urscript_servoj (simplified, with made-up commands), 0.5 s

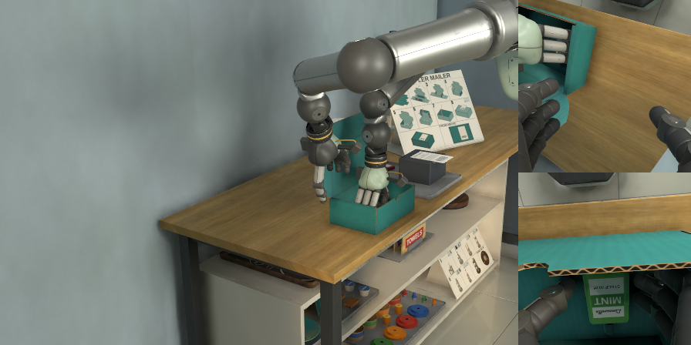R joints 74 -7 -116 70 -62 -7 79, 450 82 771, 0 0 -100, 0 100 0, 59, tips 0 -39 145, 23 38 146, 0 38 146, -23 37 146. L joints 71 71 -87 111 -59 5 48, 466 278 927, 8 -41 -91, -17 89 -42, 92, tips 0 56 145, 23 -54 147, 0 -54 147, -23 -55 147. Torso joints 807. Base. Camera -379 1564 1473, 61 -73 -32, -78 -63 -4
right: servoj([1.2912, -0.1229, -2.0165, 1.2241, -1.0898, -0.1298, 1.3744])
right: rq_move(136)
right: set_thumb([0.000, -0.039, 0.145])
right: set_index([0.023, 0.038, 0.146])
right: set_middle([0.000, 0.038, 0.146])
right: set_ring([-0.023, 0.037, 0.146])
left: servoj([1.2365, 1.2375, -1.5171, 1.9339, -1.0351, 0.0874, 0.8452])
left: rq_move(70)
left: set_thumb([0.000, 0.056, 0.145])
left: set_index([0.023, -0.054, 0.147])
left: set_middle([0.000, -0.054, 0.147])
left: set_ring([-0.023, -0.055, 0.147])
set_torso([0.807])
set_base([0.000, 0.000, 0.0000])

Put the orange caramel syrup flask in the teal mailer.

right: servoj([1.4269, -0.0430, -1.9362, 1.3917, -1.1926, -0.0940, 1.4408])
right: rq_move(134)
right: set_middle([0.000, 0.038, 0.147])
right: set_ring([-0.023, 0.038, 0.146])
left: rq_move(69)
left: set_ring([-0.023, -0.054, 0.147])
set_base([0.000, 0.000, -0.0001])
